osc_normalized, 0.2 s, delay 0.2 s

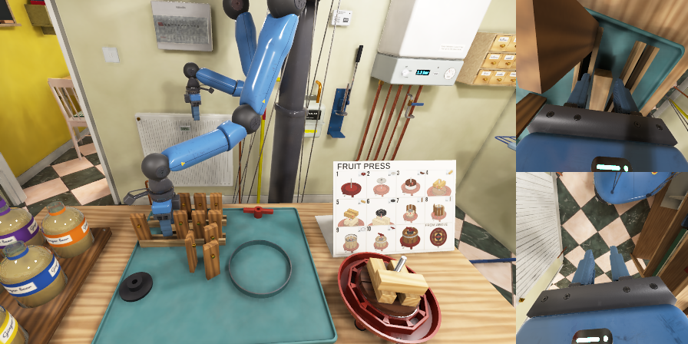R 284 -267 184, 0 0 -100, 0 100 0, 30. L 514 346 46, 0 0 -100, -24 -97 0, 44. Base. Camera 507 968 617, -37 -76 -53, -91 41 5

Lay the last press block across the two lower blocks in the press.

[0.000, 0.000, 0.000, 0.000, 0.000, 0.000, 0.36, 0.000, 0.000, 0.000, 0.000, 0.000, 0.000, 1.00, 0.000, 0.000, 0.000]
